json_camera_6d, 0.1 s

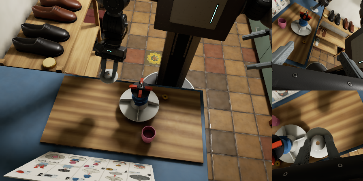R -112 -69 888, -17 84 51, -96 -27 12, 34. L 401 -139 784, -88 13 45, 5 -94 35, 110. Base. Camera 1743, 5 -55 -84
{"right": {"position": [-0.112, -0.069, 0.888], "rotation": [-0.241, 0.467, -0.850, -0.955, -0.269, 0.123], "gripper": 0.034}, "left": {"position": [0.401, -0.139, 0.784], "rotation": [-0.468, -0.329, -0.820, 0.046, -0.936, 0.350], "gripper": 0.110}, "base": [0.000, 0.000, 0.000]}

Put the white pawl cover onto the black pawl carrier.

{"right": {"position": [-0.067, -0.073, 0.851], "rotation": [-0.211, 0.476, -0.854, -0.965, -0.241, 0.104], "gripper": 0.001}, "left": {"position": [0.402, -0.139, 0.784], "rotation": [-0.467, -0.330, -0.820, 0.045, -0.936, 0.350], "gripper": 0.110}, "base": [0.000, 0.000, 0.000]}
